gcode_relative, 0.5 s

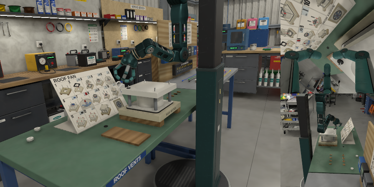R 288 326 1007, 26 41 -88, -95 -7 -31, 34, tips 0 -25 136, 22 12 136, -22 13 136. Base. Camera -395 1247 1233, 51 -82 -26, -86 -51 -6

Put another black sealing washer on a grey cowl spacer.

G91 G1 X26.0 Y-11.4 Z5.5 A8.8 B-0.7 C-9.7 S34.0
